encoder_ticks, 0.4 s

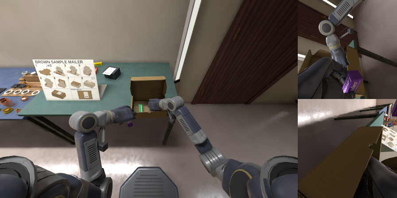R joints 27 28 -54 92 35 -63 -84, 553 -48 804, 70 -10 -71, -7 98 -21, 27, tips 15 24 125, 21 65 126, 4 65 126, -13 59 122, -27 61 109. L joints -17 6 20 133 35 -100 -64, 385 109 902, 42 1 -91, -31 94 -14, 21, tips 14 -27 124, 21 -63 126, 4 -63 125, -12 -57 122, -27 -59 109. Torso joints 523. Base. Head 0 49. Camera 111 0 1381, 66 0 -75, 0 -100 0
2358,2370,1437,3097,2445,1329,1096,27,15,24,125,21,65,126,4,65,126,-13,59,122,-27,61,109,1860,2115,2278,3559,2449,915,1320,21,14,-27,124,21,-63,126,4,-63,125,-12,-57,122,-27,-59,109,523,0,0,2048,2048,2602

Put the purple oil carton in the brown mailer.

2358,2370,1437,3096,2445,1330,1096,36,15,22,125,21,76,125,4,71,126,-13,72,122,-28,74,109,1860,2115,2278,3559,2449,914,1320,6,14,-40,121,20,-55,123,4,-60,124,-12,-55,121,-27,-60,109,523,0,0,2048,2046,2602
